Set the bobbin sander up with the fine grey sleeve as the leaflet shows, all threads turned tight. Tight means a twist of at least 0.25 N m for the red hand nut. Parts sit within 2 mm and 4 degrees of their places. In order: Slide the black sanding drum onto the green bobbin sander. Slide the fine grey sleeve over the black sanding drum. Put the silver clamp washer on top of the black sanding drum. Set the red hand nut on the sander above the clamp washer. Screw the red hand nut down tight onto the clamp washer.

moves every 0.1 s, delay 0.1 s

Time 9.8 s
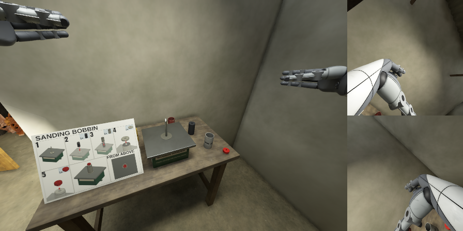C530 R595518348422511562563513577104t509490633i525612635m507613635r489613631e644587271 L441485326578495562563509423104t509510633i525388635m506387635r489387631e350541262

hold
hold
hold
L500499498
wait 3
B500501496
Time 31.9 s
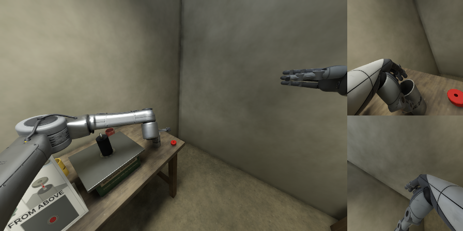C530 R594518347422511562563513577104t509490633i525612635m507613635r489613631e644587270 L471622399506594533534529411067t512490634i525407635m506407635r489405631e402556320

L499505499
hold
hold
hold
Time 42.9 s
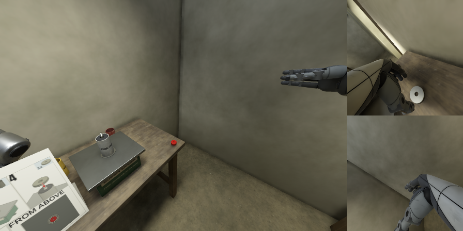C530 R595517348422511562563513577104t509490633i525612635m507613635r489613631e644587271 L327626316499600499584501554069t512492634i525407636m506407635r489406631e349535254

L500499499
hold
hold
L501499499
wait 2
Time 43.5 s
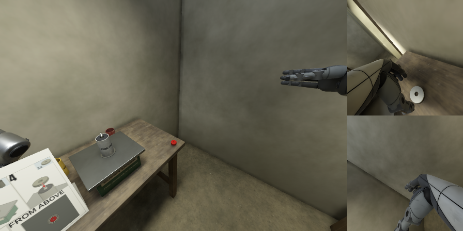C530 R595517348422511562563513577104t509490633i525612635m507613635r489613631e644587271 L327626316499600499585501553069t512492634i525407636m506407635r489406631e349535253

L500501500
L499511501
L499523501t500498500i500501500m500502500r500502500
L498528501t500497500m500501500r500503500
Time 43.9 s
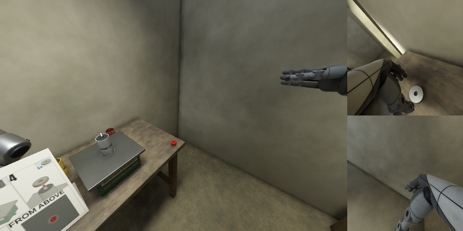C530 R595517348422511562563513577104t509490633i525612635m507613635r489613631e644587271 L327628316499600499585501553069t512492634i525407636m506407635r489406631e349536255

L498527501t500491500i500504500m500502500
L500520500t500499500i500502500
L500513499t500495500i500503500m500503500
L500506498t500503500i500499500m500501500
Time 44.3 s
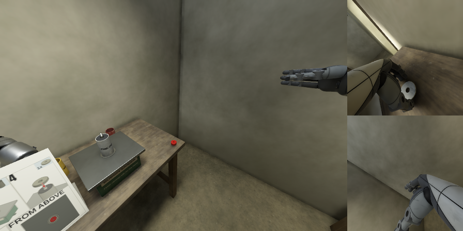C530 R595517348422511562563513577104t509490633i525612635m507613635r489613631e644587271 L327640317500600499585501553061t513486634i525410636m506409635r489409631e350541259

Li500499500
Li500499500
Lt499503500m500499500
Lt500501500i500501500m500501500r500502500
L501501499t500498500
L501502499500501501500t500493500i500504500m500502500r500506500
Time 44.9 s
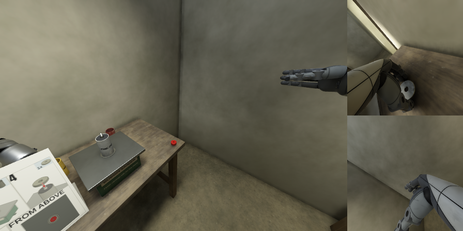C530 R595517348422511562563513577104t509490633i525612635m507613635r489613631e644587271 L326641317500600499585501553061t512487634i525409636m506410635r489409631e350542259

Lt501488499i500506500m500504500
L500502499t501486499i500507500m500505500r500504500
Lt501487498i500506499m500505499r500504500
Lt500488498i500507499m500506499r500505500
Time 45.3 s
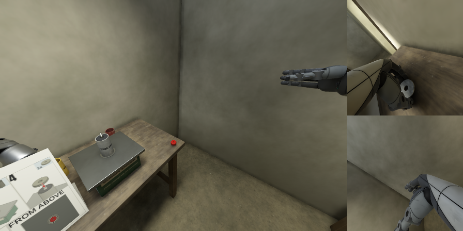C530 R595518348422511562563513577104t509490633i525612635m507613635r489613631e644587271 L326641317499600500585501553050t513481634i525415636m506413635r489415631e349542259

Lt500488498
Lt500488499r500503500
Lt500488499
L499500498t501487499i499507500
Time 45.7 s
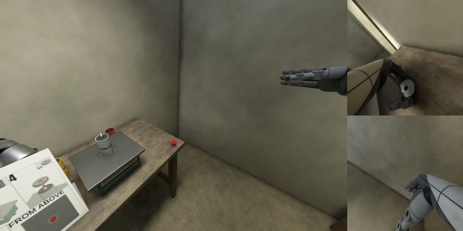C530 R595518348422511562563513577104t509490633i525612635m507613635r489613631e644587271 L327641317499600500585501553048t514480634i525416635m506416635r489420631e349542259

L499496498t501487498i499507499r500501500
L499487499t501487498m500505500
L500476499t501487498
L501462499500504500500t501487498
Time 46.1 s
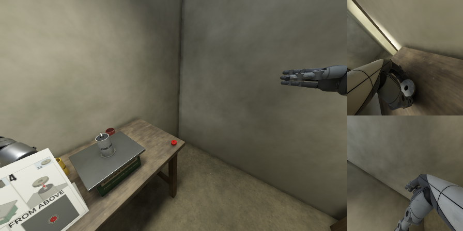C530 R595517348422511562563513577104t509490633i525612635m507613635r489613631e645587271 L327637317499600500585501553048t514479634i525416635m506415635r489421631e350541258

L501451499500508500500t501487498
L500446499500512500500t501487498m500505499
L500445500500514500500t500487498
L501445499499515500500t500487498
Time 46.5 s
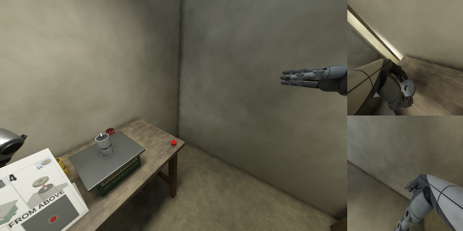C530 R595517348422511562563513577104t509490633i525612635m507613635r489613631e644587271 L326617317499600500592501540047t514479634i525416635m506416636r489421631e349533249

L501445499499515500500t500487498
L502445500500515500500t500487498
L505446501500516500500t500487498
L512449504500517500500t500487498
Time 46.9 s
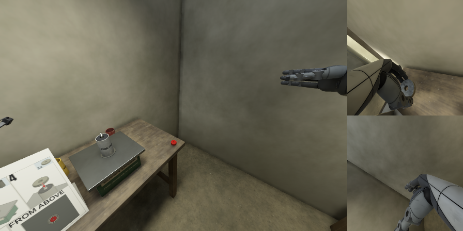C530 R595517348422511562563513577104t509490633i525612635m507613635r489613631e644587271 L327593317498600500598502518047t514479634i525416635m506416636r489421631e349527237

L519452508500518500500t500487498
L528459511500519500500t500487498
L536467514500519499500t500487498
L543477517500518499500t500487498
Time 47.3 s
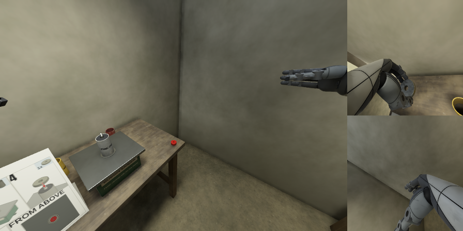C530 R595517348422511562563513577104t509490633i525612635m507613635r489613631e644587271 L337574321498600500599502490047t514479634i525416635m506416636r489421631e350524232

L548485519500517500500t500487498
L550491520500516500500t500487498e503493521
L551495520500515499500t500487498
L551495520500515499500t500487498
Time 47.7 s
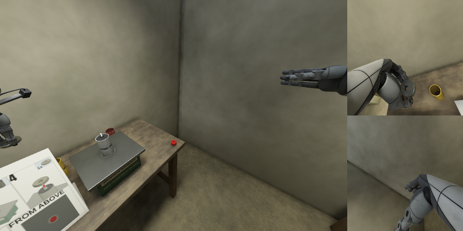C530 R595517348422511562563513577104t509490633i525612635m507613635r489613631e644587271 L358568330498600500594502465047t514479634i525416635m506416636r489421631e351522238

L550496520500515499500t500487498
L550496520500515499500t500487498
L550496520500515499500t500487498
L550496520500515499500t500487498
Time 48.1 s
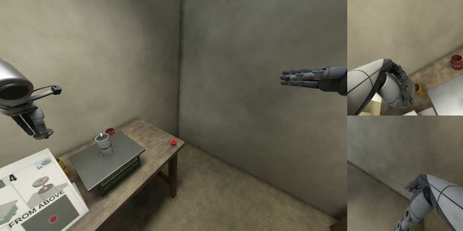C530 R595518348422511562563513577104t509490633i525612635m507613635r489613631e644587271 L380566339499600500584501445047t514479634i525416635m506416636r489421631e353520250

L550496519500515500500t500487498e513493534
L550496519501515500500t500487498e515492534
L550497519501515499500t500487498
L545507518500516499500t500487498
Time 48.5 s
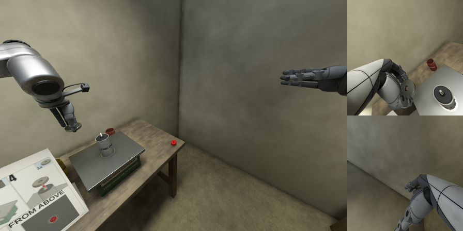C530 R595518348422511562563513577104t509490633i525612635m507613635r489613631e644587271 L402565348498600500569502428047t514479634i525416635m506416636r489421631e358517264

L539518516500516499500t500487498
L527523511501513499500t500487498
L514523505501509499500t500487498
L505514500501505499500t500487498
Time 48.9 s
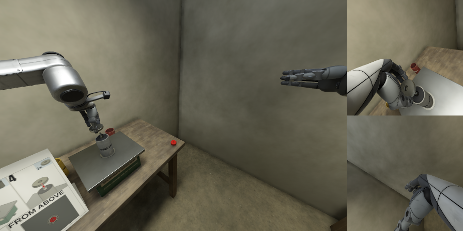C530 R595518348422511562563514577104t509490633i525612635m507613635r489613631e644587270 L417573354499600500552501415047t514479634i525416635m506416636r489421631e363518276

L500504499t500487498
Lt500487498
Lt500487498
L499500499t500487498
L500501498t500487498
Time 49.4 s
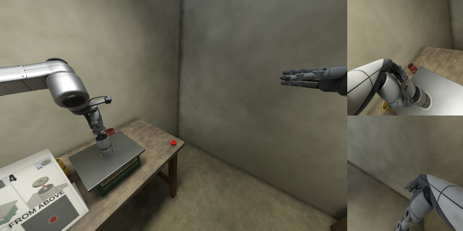C530 R595518348422511562563513577104t509490633i525612635m507613635r489613631e644587271 L418575354499600501550501413047t514479634i525416635m506416636r489421631e362520276

L500502497499500500500t500487498
L500502498t500487498
L500502499t500487498
L499503499t500487498
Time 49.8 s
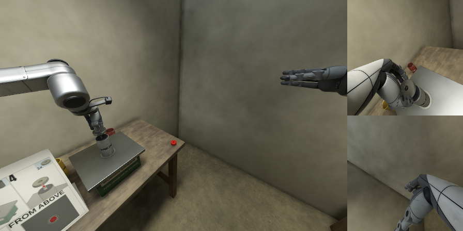C530 R595518348422511562563513577104t509490633i525612635m507613635r489613631e644587271 L418576354499600500550500413047t514479634i525416635m506416636r489421631e362520277

L499504499t500487498
L499505499t500487498
L500505499t500487498
L500505499t500487498
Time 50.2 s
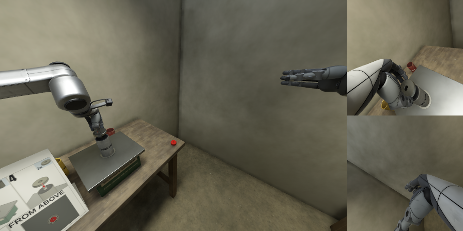C530 R595518348422511562563513577104t509490633i525612635m507613635r489613631e644587271 L418578354499600500550500413047t514479634i525416635m506416636r489421631e362521277

L500504499t500487498
L499504498t500487498
L499505498t500487498
L499505499t500487498
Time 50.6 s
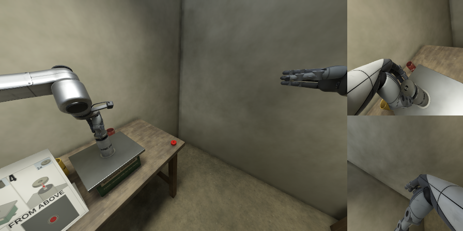C530 R595518348422511562563513577104t509490633i525612635m507613635r489613631e644587271 L418581354499600500550500413047t514479634i525416635m506416636r489421631e362522277

L500505499t500487498
L500505499t500487497
L499504499t500487498i499507500
L499502499t500487498
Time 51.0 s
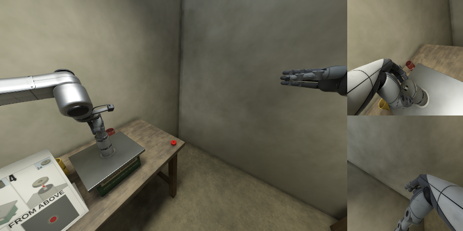C530 R595518348422511562563513577104t509490633i525612635m507613635r489613631e644587271 L418583354499600500550500413047t514479634i525416635m506416636r489421631e362523278

Lt500487498
Lt500487498i499507499
Lt500487498
Lt500490498i499505499m500504499
Lt500497500i500502500m500501500
Lt500501500i500499500m500499500
Lr500499500
Li500499500m500499500r500498500
Lt500501500i500499500m500499500
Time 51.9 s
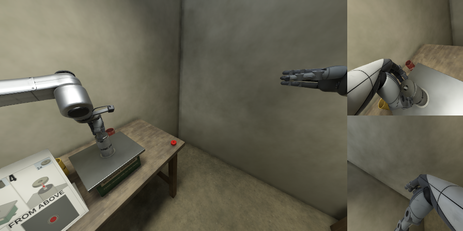C530 R595518348422511562563513577104t509490633i525612635m507613635r489613631e644587271 L418584354499600500550500413051t513481634i525415636m506414636r489421631e362523278

L500497499t500502500i500498500m500498500r500497500
L500487499t499506500i500495500m500495500r500494500
L501475500501500500500t499506500r500491500e503488497
L506465502506501500500i500498500m500498500
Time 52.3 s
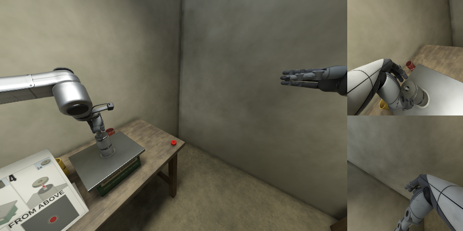C530 R595518348422511562563513577104t509490633i525612635m507613635r489613631e644587270 L418580354499600500550501413058t513485634i525411636m506411636r489415631e362522278

L513462505511502499500t500501500i500502500m500502500r500498500
L524479511514503499500t500499500
L534500517516503500500
L538518520513503499500
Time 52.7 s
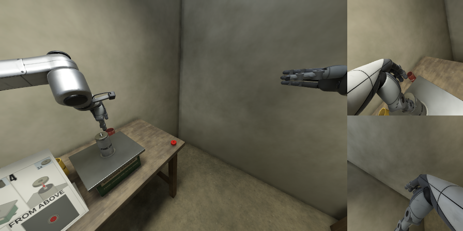C530 R595517348422511562563513577104t509490633i525612635m507613635r489613631e644587271 L426569359500599517547515413059t512487634i525412636m506411636r489411631e364517278

L538528520509503499500
L536533519505502499500
L536533519503502498500
L536534519502502498500
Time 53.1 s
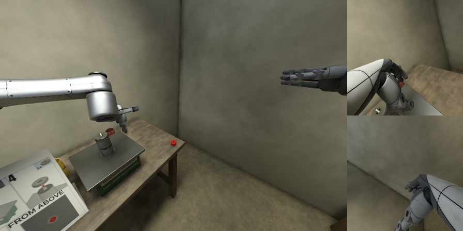C530 R595517348422511562563513577104t509490633i525612635m507613635r489613631e644587271 L443581368502596528544524414059t512487634i525412636m506412636r489412631e373522293

L535534520501502499500
L535534520501502499500
L536533520501502499500
L536533520500502499500
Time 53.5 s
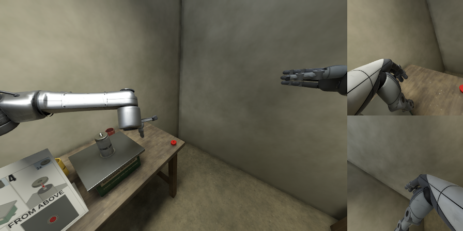C530 R595518348422511562563513577104t509490633i525612635m507613635r489613631e644587270 L459596377505596529542524413059t512487634i525412636m506412636r489412631e386531308

L536533521498502500500
L535533521494502501500
L536533522492502501500
L537531523491502502500
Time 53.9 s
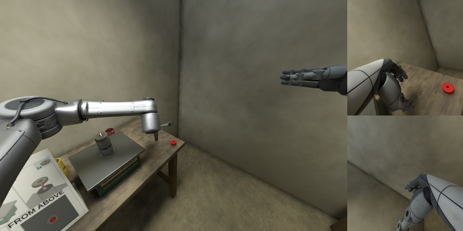C530 R594517347422511562563513577104t509490633i525612635m507613635r489613631e644587270 L475610386505597522539519410059t512487634i525412636m506412636r489412631e402541319

L538529523490502502500
L539524523491502502500
L538519523492502502500
L532513520493501502500
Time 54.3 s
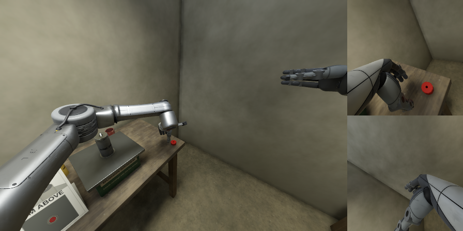C530 R594517347422511562563514577104t509490633i525612635m507613635r489613631e644586270 L492622396501600507536506407059t512487634i525412636m506412636r489412631e423550326

L524508514495501501500
L513503507
hold
hold
